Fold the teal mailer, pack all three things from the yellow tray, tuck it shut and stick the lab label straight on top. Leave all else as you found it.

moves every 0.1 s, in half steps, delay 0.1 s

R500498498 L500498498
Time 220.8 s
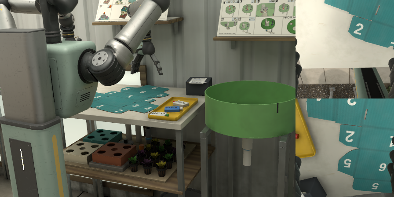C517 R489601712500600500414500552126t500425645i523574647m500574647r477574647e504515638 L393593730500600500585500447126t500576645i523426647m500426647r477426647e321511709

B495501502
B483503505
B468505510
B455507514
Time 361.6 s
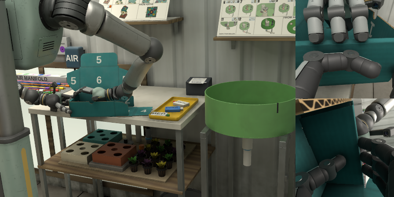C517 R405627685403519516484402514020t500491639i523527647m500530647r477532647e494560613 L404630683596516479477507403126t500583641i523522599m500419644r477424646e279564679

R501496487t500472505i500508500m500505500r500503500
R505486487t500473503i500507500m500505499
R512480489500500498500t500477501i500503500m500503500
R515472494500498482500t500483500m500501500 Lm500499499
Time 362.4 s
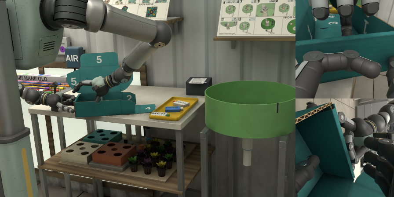C517 R410620683413547514455412516064t500454645i523535647m500536647r477536647e502545613 L405630683596515479477507403126t500575646i523522599m500420644r477433650e280564679

R514484499498496447500t500508500e492418545
R512482499498496447500
R510480498496496448500
R509480496494498448500
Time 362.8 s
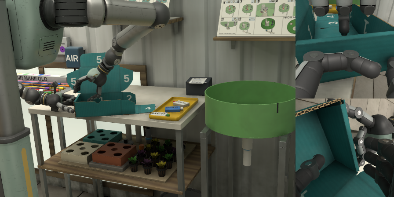C517 R413617683437577511425436515056t500462645i523535647m500536647r477536647e502528620 L405630683596515479477507403126t500574646i523522599m500420643r477433650e280564679

R512482497494500446500
R513484495492500448500
R513484495491500451500e421436568
R509486496491500461500e432452553
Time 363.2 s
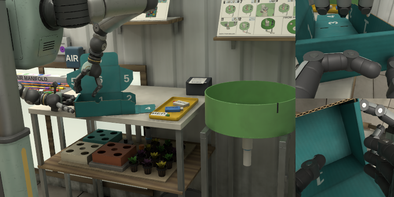C517 R417614682471595506406470518055t500462645i523535647m500536647r477536647e492514633 L405630683596515479478507403126t500574646i523522599m500420643r477433650e280564679

R505490497494500475500e450472534
R505496495497500486500e470490519
hold
R501500496
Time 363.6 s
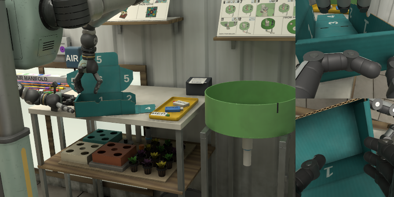C517 R418613682487599502403487519055t500462645i523535647m500536647r477536647e481506641 L405630683597515479478507403126t500574646i523522599m500420643r477433650e280564679

hold
hold
hold
R500500498
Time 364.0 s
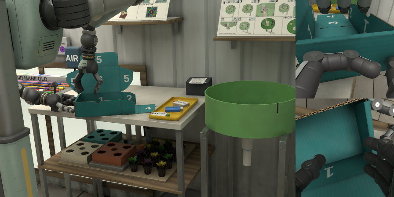C517 R418613682487599502403487519055t500462645i523535647m500536647r477536647e481506641 L405630683597515479478507403126t500574646i523522599m500420643r477433650e280564679

R500500498
R499500496
hold
hold
hold
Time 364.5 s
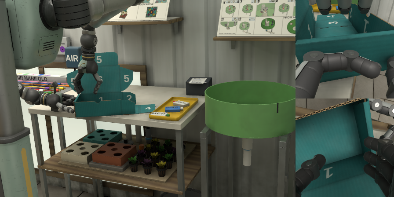C517 R418613682487599502403487519055t500462645i523535647m500536647r477536647e481507642 L405630683596515479478507403126t500574646i523522599m500420643r477433650e280564679

R512496497499494496500 L492498500t500499499i500468541m500510503r500496497
R526494498500486490500 L480496501t500495499i500450548m500513503r500500497
R543488498501478485500 L463492498499492506500t500492499m500515503r500503497
R554484496498478484500 L455486492498484517500t500491499m500512501r500507498
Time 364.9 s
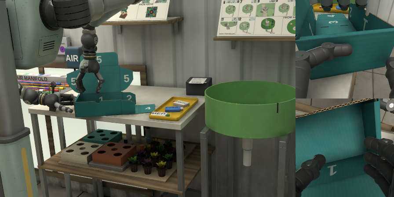C517 R422612682492600501401492511055t500462645i523535647m500536647r477536647e480505642 L402630683597516479478507403123t500571646i523490641m500430646r477433648e278563679

R559478488498496490500 L460476485495472532500t500490499m500512500r500509499
R557474481496518499500 L471466480494466546500t500490500m500511500r500510500
R545476473493536506500e543490465 L472448478497474558500t500489500i500499500m500511500r500510500
R532480470494546510500 L470432478498488564500t500489500m500511500r500511500
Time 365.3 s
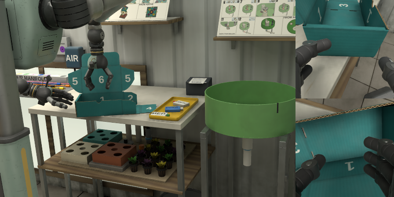C517 R435607678496600498402496519055t500462645i523535647m500536647r477536647e486500636 L392623680588547499499499400093t500558645i523472647m500446647r477446647e264548675

R520486471494546510500 L479432482503504559500t500488500m500511500r500511500
R515488474492544510500 L492438485506516554500t500488500m500511500r500511500
R515490474493546512500 L504446489512528551500t500489499m500511500r500511500
R519490469493548514500 L512450491517542547500t500490499m500512500r500512500e609496596
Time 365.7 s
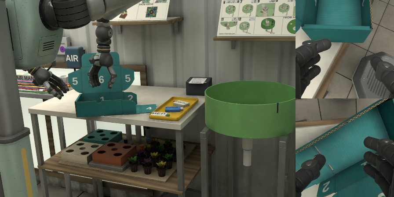C517 R438604673486599496415490552055t500462645i523535647m500536647r477536647e496502627 L389611676562578496489504401067t500545645i523472647m500460647r477459647e270541685

R524492464491548516500 L519460492518550543500t500491500m500512500r500512500
R529496465491548516500 L523470493518554541500t500490500m500505500r500505500
R533500464492548518500e549520429 L526482496519556537500t500494500m500505500r500505500e639458579
R538502462491546523500 L527490500517560531500t500495500r500504500e638426564
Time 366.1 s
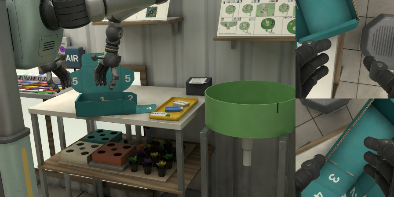C517 R443603666474597497437486576055t500462645i523535647m500536647r477536647e504505617 L392605675538592490455510411049t500535645i523472647m500469647r477468647e290539699

R543502463491544525500 L528496506517560527500t500498500m500501500r500501500e624418547
R543504463492542527500 L528498508516562523500t500494499i500503499m500503499r500503499e616418531
R541506466490542529500 L531498509515564519500t500498500i500499500m500501500r500501500
R538508469490542529500 L533500509514564517500t500498500i500501500m500501500r500502500e610412505
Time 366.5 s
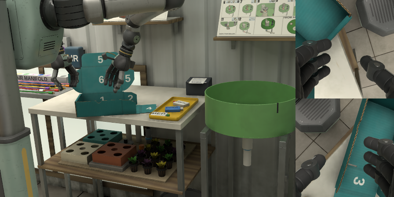C517 R452604659456590502469482593055t500462645i523535647m500536647r477536647e514511597 L397605677515598491418508443041t500531645i523473646m500472646r477472646e317523709

R530508470492542528500 L533510509514564515500t500494499i500502500m500504500r500504500e610404495
R524508472492542528500 L532520515513562513500t500499500i500499500m500500501r500500499e594446490
R519512475490542529500 L527528510511552510500m500499500r500499500e575492489
R514514480492542528500 L520528508505538505500e548506493
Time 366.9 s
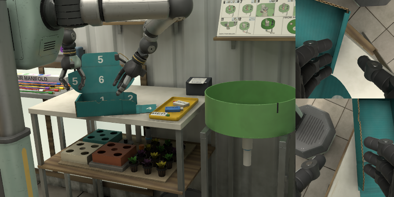C517 R459606653440579514504486599055t500462645i523535647m500536647r477536647e519518577 L404609680502600498401501487037t500528644i523473646m500473647r477474646e339507709

R510516483492542528500 L509520504502522501500
R509516484492540528500 L500506500502508500500
R505516485493536524500
R502510489496524517500
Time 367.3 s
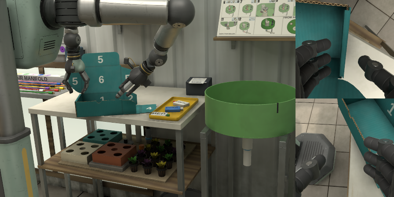C517 R462610650430566529536496593055t500462645i523535647m500536647r477536647e518523563 L406612681500600500400500501039t500529645i523472646m500472647r477472647e346508707

R499506496498514511500
hold
hold
hold
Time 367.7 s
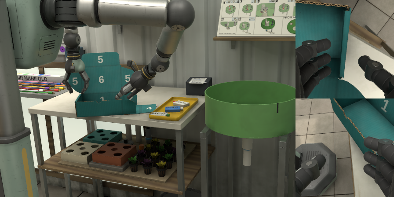C517 R462611649429561535544500590055t500462645i523535647m500536647r477536647e518524558 L407612681500600500400500501039t500529645i523472646m500472647r477472647e346508708

hold
L498498499
hold
R496496501 L496498499
L494498499
R496498499
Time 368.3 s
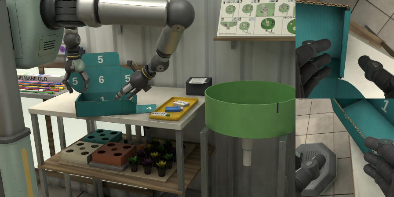C517 R462611649429561535544500590055t500462645i523535647m500536647r477536647e518524558 L406612680500600500400500501039t500529645i523472646m500472647r477472647e346508708

hold
hold
L498506500t500498500i500501500m500502500r500502500
L498516500t500495500i500504500m500505500r500505500
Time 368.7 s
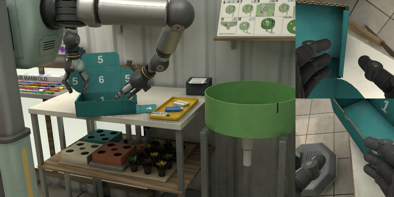C517 R462611649429561535544500590055t500462645i523535647m500536647r477536647e518524558 L406612681500600500400500501039t500529645i523472646m500472647r477472647e345508708

L500530500
L500542502500502500500t500496500i500504500m500505500r500505500
L500548502t500496500i500504500m500505500r500505500
L500546502t500496500i500504500m500505500r500505500
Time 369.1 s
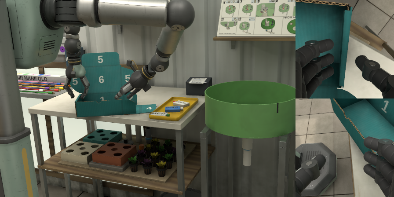C517 R462611649429561535544500590055t500462645i523535647m500536647r477536647e518524558 L407620681500600500400500501029t500524645i523476646m500477647r477478647e347513708

L499536502t500496500i500504500m500505500r500505500
L498522500t500496500i500504500m500505500r500505500
L498508500t500496500i500504500m500505500r500505500
Lt500496500i500504500m500505500r500505500
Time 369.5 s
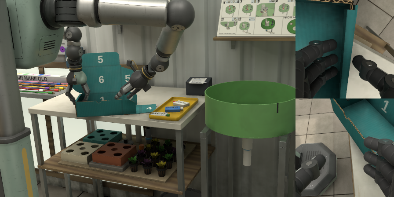C517 R462611649429561535544500590055t500462645i523535647m500536647r477536647e518524558 L407627681500600500400500501019t500520645i523481646m500483647r477484647e348518707

Lt500496500i500504500m500505500r500505500
Lt500496500i500504500m500505500r500505500
Lt500496500i500504500m500505500r500505500
Lt500496500i500504500m500505500r500505500
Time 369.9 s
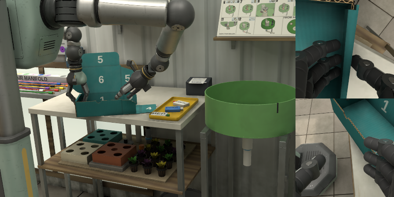C517 R462611649429561535544500590055t500462645i523535647m500536647r477536647e518524558 L407627681500600500400500501009t500516645i523485646m500489647r477489647e348518707

L490498502500502500500t500501500i500504500m500501500r500501500
L483500506500506500500i500504500r500500499
L476500512500512500500i500504500e487492505
L473498515500516500500i500504500e482484504
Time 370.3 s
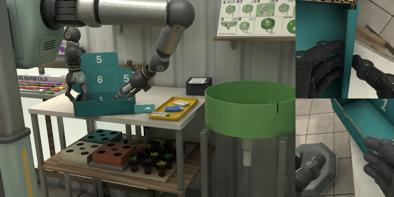C517 R462611649429561535544500590055t500462645i523535647m500536647r477536647e518524558 L405627682500600500400500505009t500516645i523490646m500490647r477490647e347518708

L477498516500516500500t500496499i500501500m500503499r500502500e482490504
L481498515500518500500t500489496i500503498m500506497r500506498
L482500512500518500500t500483493i500506497m500509497r500508497
L484500512500518500500i500508496m500509496r500508496
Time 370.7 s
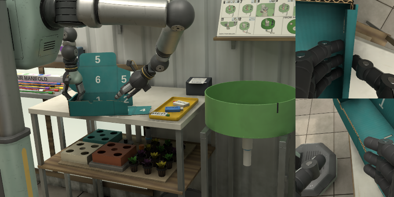C517 R462611649429561535544500590055t500462645i523535647m500536647r477536647e518524558 L400627686500600500402500520005t500514644i523490646m500491646r477492646e342515709

L484498512500518500500t500485493i500509496r500508497
L484498512500518500500
L486498509500518500500t500485493
L486498509500518500500r500507497
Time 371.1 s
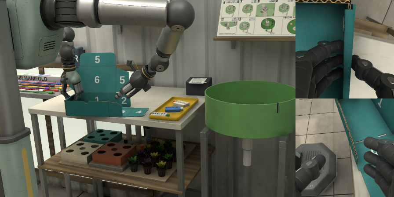C517 R462611649429561535544500590055t500462645i523535647m500536647r477536647e518524558 L398627689500600500405500531004t500514644i523491646m500492646r477493646e339515709

L485498508500518500500
L487498507500518500500
L491498504500514500500
L495500503500508500500
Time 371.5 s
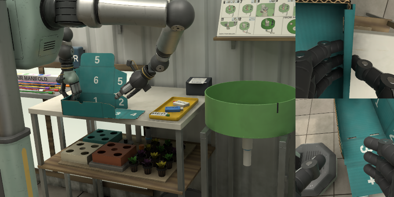C517 R462611649429561535544500590055t500462645i523535647m500536647r477536647e518524558 L396627691500600500410500543004t500514644i523491646m500492646r477493646e337513709

L496500501500504500500
hold
hold
R496506499 L498498499500502500500
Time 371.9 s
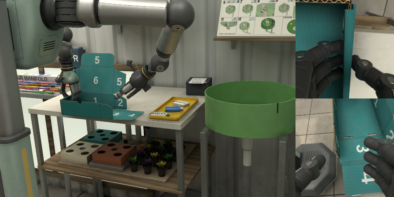C517 R462611649429561535544500590055t500462645i523535647m500536647r477536647e518524558 L395627691500600500411500546004t500514644i523491646m500492646r477493646e336513709

R494518499500500498500
R492534500 L498498499500504500500
R492548500499500496500 L498498499500506500500
R491556498497502497500
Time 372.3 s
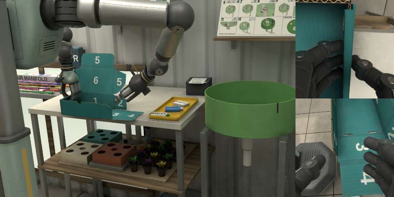C517 R461617649430562535544500590055t500462645i523535647m500536647r477536647e518526560 L395627691500600500412500548004t500514644i523491646m500492646r477493646e337513709

R489552498499502496500 L498498499500504500500
R491540498
R494524499500500498500
R498510499
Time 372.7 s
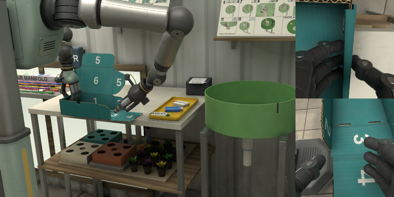C517 R459627649431564534545500589055t500462645i523535647m500536647r477536647e518530564 L395627691500600500413500550004t500514644i523491646m500492646r477493646e337513709

hold
hold
hold
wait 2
R498496500e502492508
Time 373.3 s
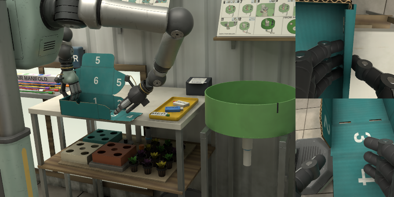C517 R459628649431564534545500589055t500462645i523535647m500536647r477536647e517531565 L395627691500600500413500550004t500514644i523491646m500492646r477493646e337513709

hold
hold
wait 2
L496500501t500492497i500505498m500504499r500503499
Lt500499500i500501500m500501500r500501500
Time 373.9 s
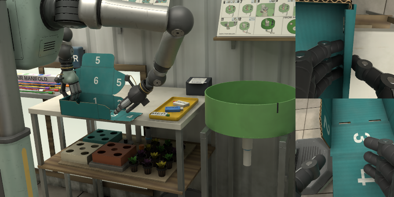C517 R459628649431564534545500589055t500462645i523535647m500536647r477536647e518530566 L395627691500600500413500550004t500514644i523491646m500492646r477493646e337513709

Lt500501500i500499500m500499500r500499500
hold
L498500500t500501499i500499499m500499499r500499499e512496497
L499504502500498502500i500499500m500499500r500499500
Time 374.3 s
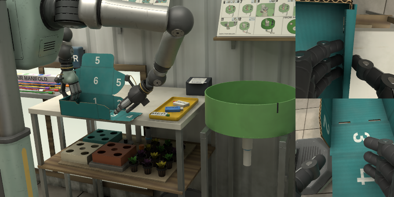C517 R459628649431564534545500589055t500462645i523535647m500536647r477536647e518530566 L395627691500600500413500550008t500516645i523489646m500490647r477491646e337513709

L499504502t500505500i500495500m500495500r500495500
L500504500502500501500t500509500i500490500m500489500r500487500
L500504500503500503500t500512500i500487500m500486500r500485500
L502504500t500512500i500487500m500486500r500486500
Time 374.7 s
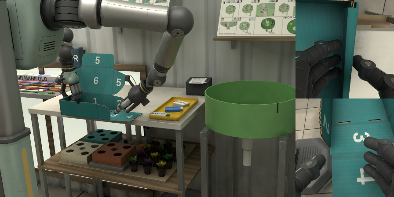C517 R459628649431564534545500589055t500462645i523535647m500536647r477536647e518530566 L395628692498600501413498549020t500522644i523483646m500483646r477483646e340513709

L504504499500498502500t500512500i500487500m500487500r500487500
L504504499502498501500t500512500i500488500m500488500r500488500
L504504499502500501500t500513500i500488500m500488500r500488500
L506504499501500504500t500513500i500488500m500488500r500488500
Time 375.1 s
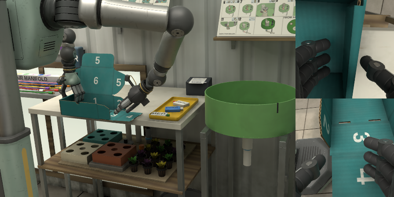C517 R459628649431564534545500589055t500462645i523535647m500536647r477536647e518530566 L396629692496600502412496548046t500534645i523469646m500469646r477469646e342514709

L506502499501498504500t500513500i500488500m500488500r500488500
L505502497t500513500i500488500m500488500r500488500
L503504497502500501500t500511500i500490500m500490500r500490500
L504504499502500501500t500506500
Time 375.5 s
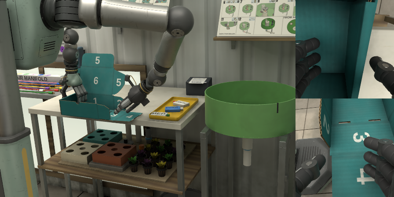C517 R459628649431564534545500589055t500462645i523535647m500536647r477536647e518530566 L398630692494600503412493547075t500548645i523455646m500455647r477455646e345514708

L506504499502498501500t500502500
L505502497500498502500
L505502497501500504500
L504504499
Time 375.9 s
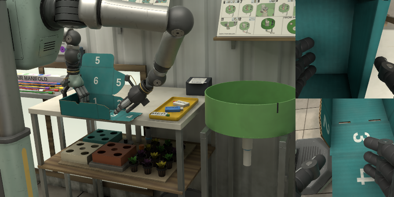C517 R459628649431564534545500589055t500462645i523535647m500536647r477536647e518530566 L400631691492600504412491547086t500553645i523449646m500449647r477449646e348515707

L503504497502498501500
L503502497502498501500
L506502499
L506504499500500502500
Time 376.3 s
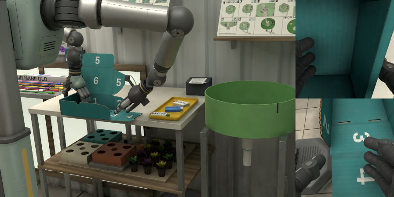C517 R459628649431564534545500589055t500462645i523535647m500536647r477536647e518530566 L401632691490599505412489546086t500553645i523449646m500449647r477449646e351516706

L505510497
R496500499 L503516495
R489500498 L501518496
R479502497 L498518499
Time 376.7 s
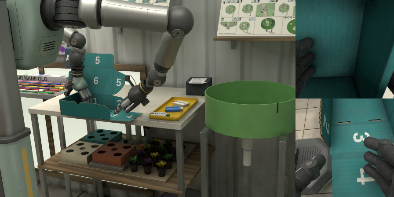C517 R459628649431564534545500589055t500462645i523535647m500536647r477536647e518530566 L403634691489599505412488546086t500553645i523449646m500449646r477449646e354518706

R464506496500502498500 L496520499
R455510500 L496520499i500497501m500497501r500497501
R449510510500502500500 Li500496501m500496501r500496501
R453508519 Li500495501m500495501
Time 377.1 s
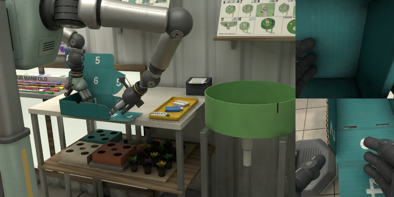C517 R452629649432565535545500589055t500462645i523535647m500536647r477536647e517532567 L403635691492600504412491546084t500553645i523451646m500451646r477451646e353519706

R473502535500500498500 L496520499504498507500m500494501r500495501
R495498548497500497500 Li500494501r500494501
R507494556496500491500 Li500493501m500493501
R503494557492500483500 L496520499r500493501
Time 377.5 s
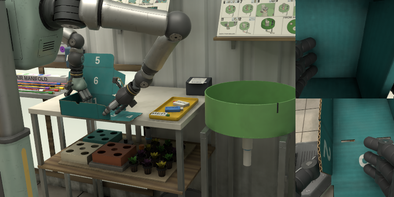C517 R447630657433566534546500589056t500462645i523535647m500536647r477536647e517535577 L403635691492600504411491546084t500553645i523451646m500451647r477451647e352519706

R488490556488500476500e492482574 Li500492500m500492500r500493500
R476490549487500472500 Li500492500m500492500r500492500
R483492531492500481500t500502500 Li500492500m500491500
L498520499i500492500r500492500
